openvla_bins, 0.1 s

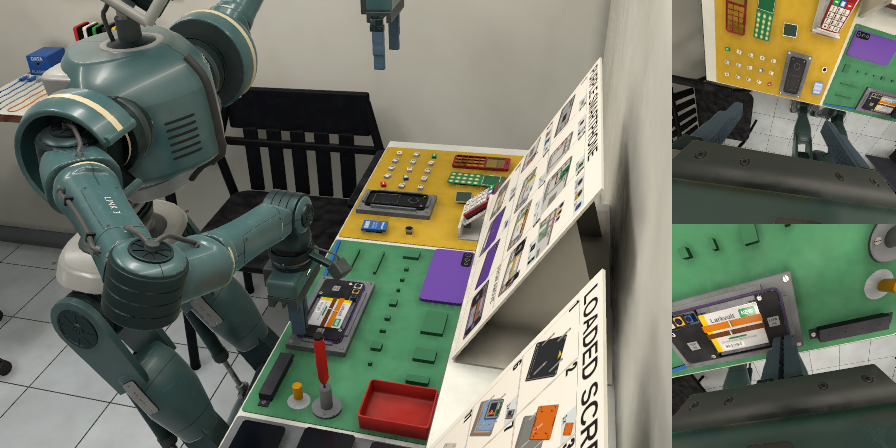R -58 161 1158, 6 86 51, -29 51 -81, 3. L 99 -330 1397, 7 86 51, -29 51 -81, 110. Base. Camera 759, -7 -86 -51

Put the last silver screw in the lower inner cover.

128 128 128 128 128 128 0 128 128 128 128 128 128 255 128 128 128
